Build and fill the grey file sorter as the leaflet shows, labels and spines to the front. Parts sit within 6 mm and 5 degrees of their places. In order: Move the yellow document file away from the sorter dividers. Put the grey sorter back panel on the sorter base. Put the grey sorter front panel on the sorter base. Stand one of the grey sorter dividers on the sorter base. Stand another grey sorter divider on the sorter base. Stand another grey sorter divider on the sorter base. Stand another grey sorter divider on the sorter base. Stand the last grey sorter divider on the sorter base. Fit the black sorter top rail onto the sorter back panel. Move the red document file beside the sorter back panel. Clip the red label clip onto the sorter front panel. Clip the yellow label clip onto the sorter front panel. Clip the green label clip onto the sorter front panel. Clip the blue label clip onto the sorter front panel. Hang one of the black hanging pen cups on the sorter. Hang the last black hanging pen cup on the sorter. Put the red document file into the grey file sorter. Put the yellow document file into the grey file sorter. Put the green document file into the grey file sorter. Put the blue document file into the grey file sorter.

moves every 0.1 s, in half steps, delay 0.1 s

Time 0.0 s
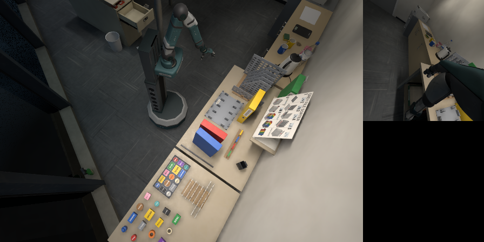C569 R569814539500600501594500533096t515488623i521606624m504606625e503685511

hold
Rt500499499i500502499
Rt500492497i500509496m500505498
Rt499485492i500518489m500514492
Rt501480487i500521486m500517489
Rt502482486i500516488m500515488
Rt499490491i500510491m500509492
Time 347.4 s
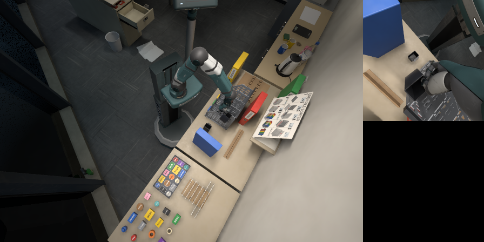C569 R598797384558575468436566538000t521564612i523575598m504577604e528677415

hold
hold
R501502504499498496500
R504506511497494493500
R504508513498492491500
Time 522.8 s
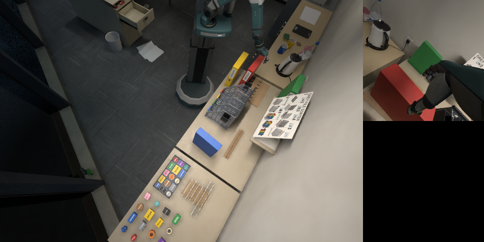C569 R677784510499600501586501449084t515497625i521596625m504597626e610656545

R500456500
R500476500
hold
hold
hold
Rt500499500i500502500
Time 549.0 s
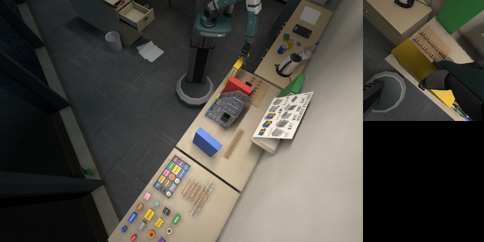C569 R636801523450580534566560455064t519554619i525631609m504635617e611662537

R500480500
R500476500
R500480500
hold
hold
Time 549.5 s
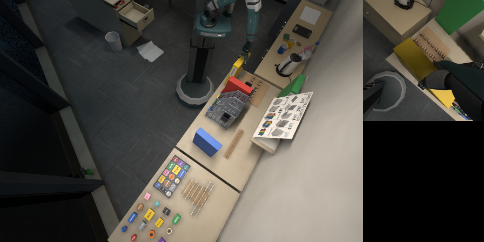C569 R636797523450579535565561455064t521555619i524632609m503635616e609659539

R500488498
R500478498
R500466500498502498500
R500458500
R500448498
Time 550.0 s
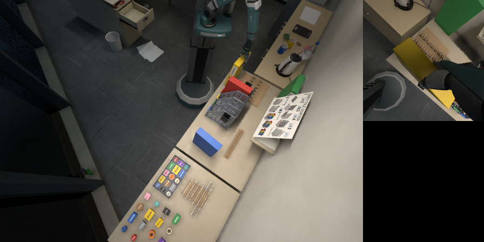C569 R636793523450580535565561454064t521555619i524632609m503635616e606657540

R498438498500502500500
R498426498500504500500m501497501
R498418498500504500500m502496503
R499408494500508500500m503494504
R498398491500512500500m503493505
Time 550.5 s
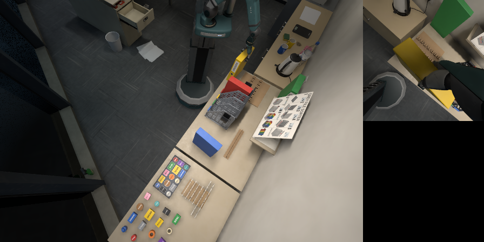C569 R636776523452580536564560453063t521555619i524632609m504635616e596648548

R498394487502514500500m502492505
R497394483502516502500m500491505
R496396479502522500500
R493396472500528500500
R490400466500532500500
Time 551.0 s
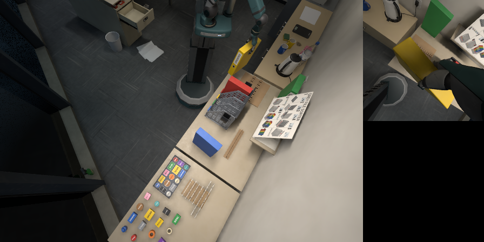C569 R635749519457579543556561444063t522555620i524631609m505633618e582640557

R488402457502538500500
R485410446500544500500
R484418434500550500500
R480432423498554498500
R475446412498554498500
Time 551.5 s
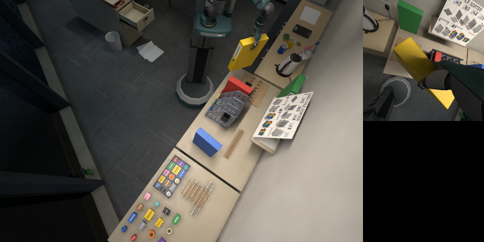C569 R632725507475579556531561427063t522555620i524631609m505633618e575638560

R475460406496552497500
R475472402496550497500
R476484398497548495500
R476492398495544495500
R478498396497540495500
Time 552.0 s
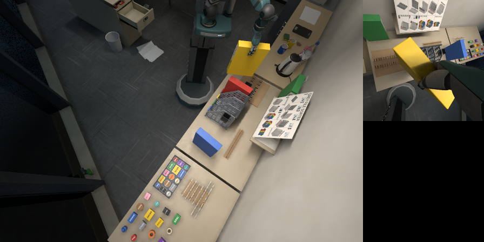C569 R627715483505581559495559420063t522555620i524631609m505633618e576641550

R480502397498538498500
R485508404498534498500
R489512415498530498500
R493520430500528498500
R496526442502522500500
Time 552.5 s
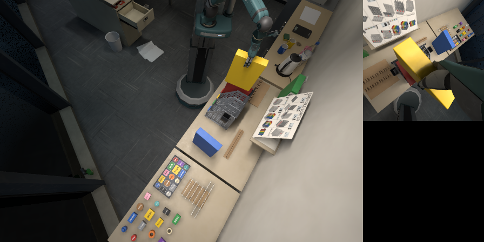C569 R623716457525581553469559425063t522555620i524631609m504633618e580648534

R499528461502514500500
R502526478502508500500
R501520492
R498512500498502498500
R498506502
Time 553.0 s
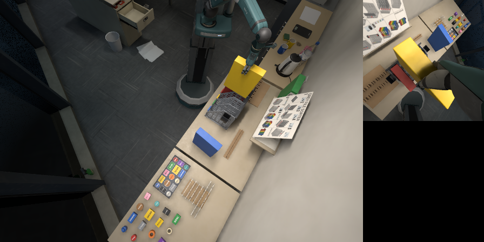C569 R623723448530580552459560432063t522555620i524631609m505633618e582654525

R498500500498500500500
hold
hold
R500500500
R498502500
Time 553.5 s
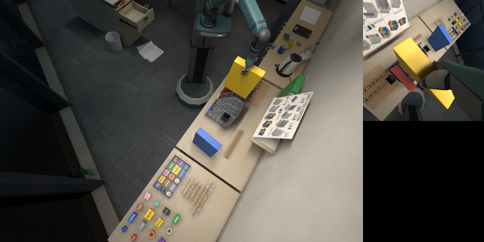C569 R623724448531580552459560431063t522555620i524631609m505633618e582654525

R498506500498500500500
R498512498
R498524498496500499500
R500540498
R502554498
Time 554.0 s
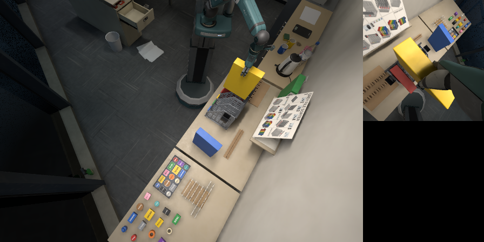C569 R623727448531580551459560431063t522555620i524631609m505633618e582655524

R504566499
R505578497
R505586497
R505588497498498500500
R504586499
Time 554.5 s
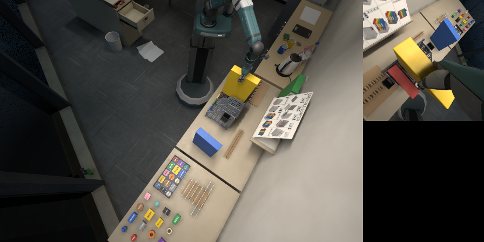C569 R624747447531580551460560431063t522555620i524631609m504633618e584659520

R504580499
R502574498
R500568500
R498562500
R498560500
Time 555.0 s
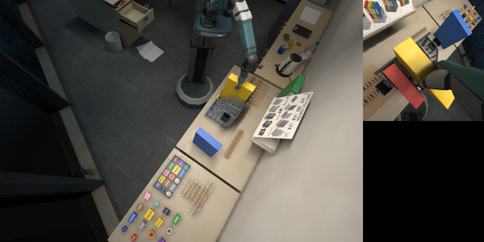C569 R625769446530580551460560430063t522555620i524631609m504633618e587666513

R498560500
R498556500
R496552501
R493546503
R493540503498502500500
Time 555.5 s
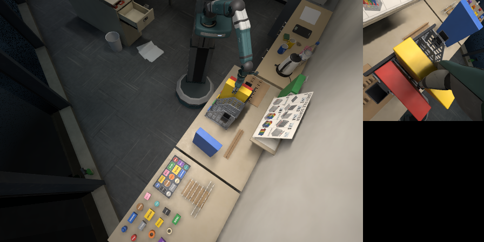C569 R625785446530580551460560430063t522555620i524631609m505633618e589674508

R494530501
R496524501
R498516500
R498512500
R498508500
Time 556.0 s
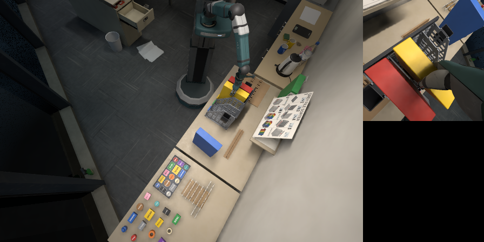C569 R624794447531580551460560430063t522555620i524631609m504633618e590678505

R498506500
R500504500
R500502500
hold
hold
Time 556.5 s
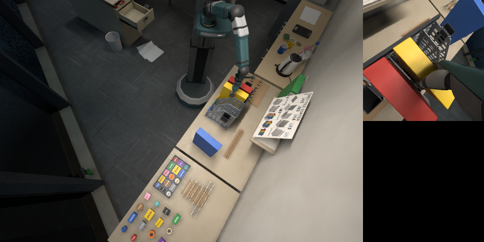C569 R624796447531580551460559430063t522555620i524631609m504633618e590680504

R498504500
R498510500
R498514500
R500512500
R500508500
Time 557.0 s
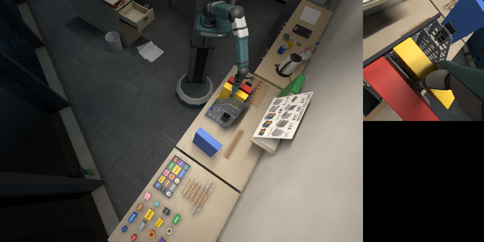C569 R624799447531580551460559430063t522555620i524631609m504633618e591681504

hold
hold
R500498500
R500494502
R500494500
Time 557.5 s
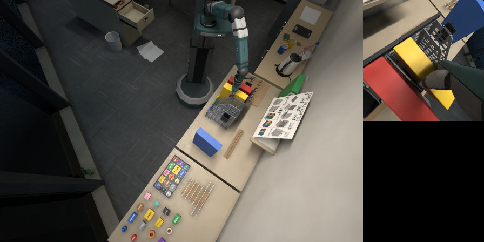C569 R624799446531581550460559430062t522554620i523631609m504633618e591681504

hold
hold
R494496499
R491498496500502500500
R492502497
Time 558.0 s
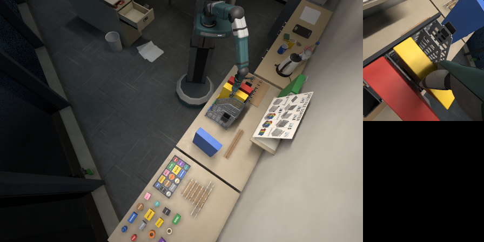C569 R623799446531580551460559430062t522554620i524631609m504633618e590681504

R494506497
hold
hold
hold
R498498500
R498492502
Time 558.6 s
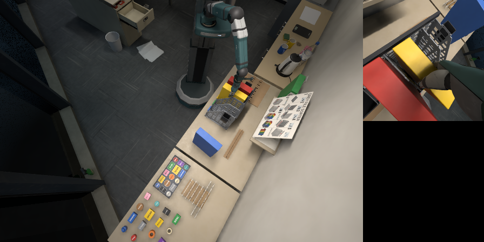C569 R622799446531580551459559431062t522554620i524631610m505632619e590682503

hold
hold
hold
R503502496
R503506494
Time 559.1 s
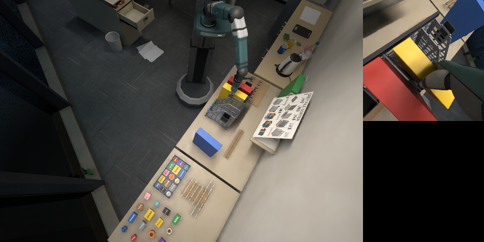C569 R622799446531580551459560431062t521554620i524631610m505632619e590681503

hold
hold
Rt499493503i501505495m500508495
Rt507493503i502507494m500511493
Rt507492503i502508493m500511493
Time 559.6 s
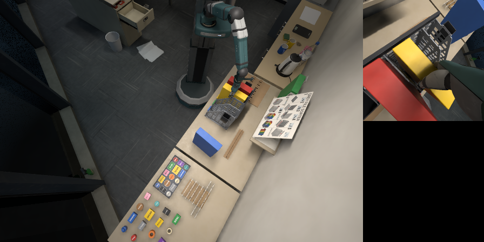C569 R623799445531580550459559431067t521551621i524633608m504635617e590682503

R500504500t506494502i501506495m500507494
Rt502497501i500500499m500501499
Ri499498502m500499501
hold
Ri500499501
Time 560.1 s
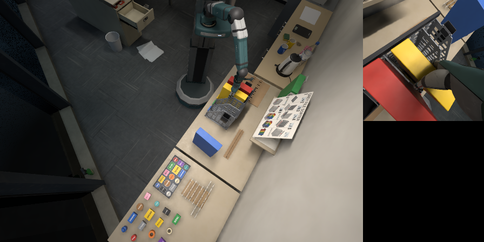C569 R623800445532580550459559431082t528544624i525637603m504643612e590682503

Ri500499501
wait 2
Ri499496504m500494504
hold
Ri499495505
Ri500495504m500496502
Ri500496503
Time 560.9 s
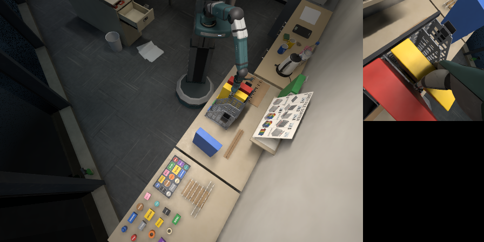C569 R623800445532580550459559431077t528544624i524633608m504637616e590682503

Ri500495503m500497501
Ri500494505
Rt501500500i500493505
Rt501499500i500496503
Rt502498500i501495503
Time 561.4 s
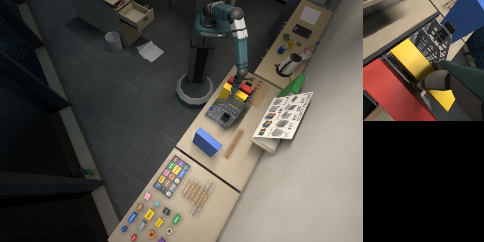C569 R623800445532580550459559431072t528544624i524629612m504633617e590682503

Rt504498499i502498502
R502500500t506498499i503500500
Rt510498498i503502499
Rt508518490i504505496
Rt502521489i503507494
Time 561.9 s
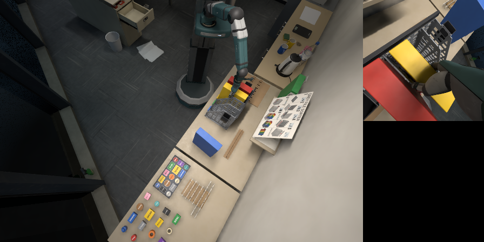C569 R623800445532580550459559431073t533542623i524626613m504633617e590682503

Rt499521489i502505496
Rt498520488i500504496
Rt494520488i499504496
Rt494520488i498502498
Rt494519489
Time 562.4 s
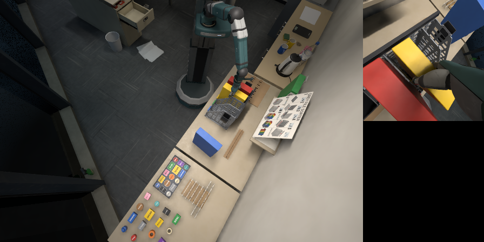C569 R623800445532580550459559431067t540552617i525635607m504633617e590682503

Rt495518490i501499501
hold
hold
hold
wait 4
R498494498
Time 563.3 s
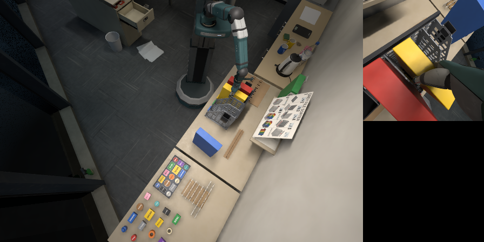C569 R623800445531581550459559430066t539554616i523637604m504633617e590682503

R500486498
R502482500
R502480502500500500500
R505486505500498500500
R507492505
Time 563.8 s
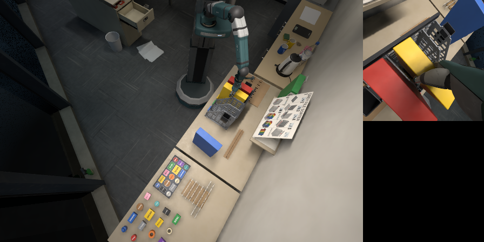C569 R623797446531580551459560431066t540555616i524638604m504634617e590681504

R506496503
R502496500498500500500
R500496500
hold
hold
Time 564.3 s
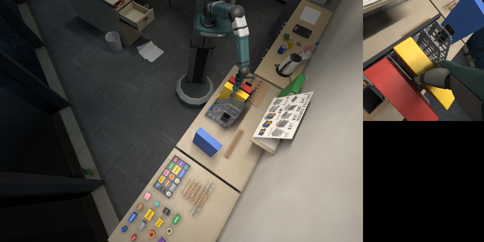C569 R624796446531580551460560431066t540555616i523638604m504634617e591680504

R500502500
R500508500
R498510500
R498508500
R498506500
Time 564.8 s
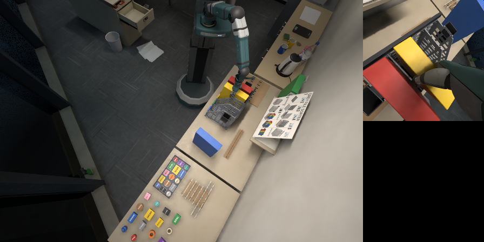C569 R624798446531580551460560431066t540555616i523638604m504634617e591681504

R500506500
hold
hold
Rt502490504i500502498m500507495
Rt506478506i501503497m500510493
Rt509494501i503503496
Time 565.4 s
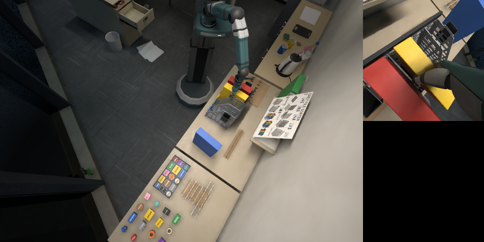C569 R624799446531580551460560430068t540554616i523638603m504635616e591682503

R500502502t509493501i503503496m500504498
Rt506494501i502503497
Rt502498501m500499501
Rt500497501i501504496
Rt501498500i500502498m500499501
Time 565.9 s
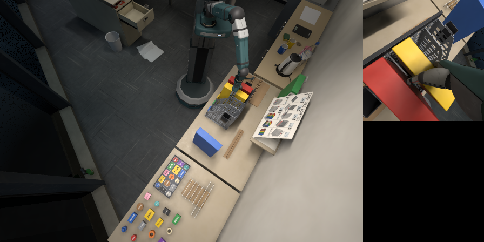C569 R624800446531580551460559430088t551539621i526641600m504643611e591682503

Rt501498500i500500499
Ri500498502
Rt500498500i500500501
Ri500502497
Ri500502497
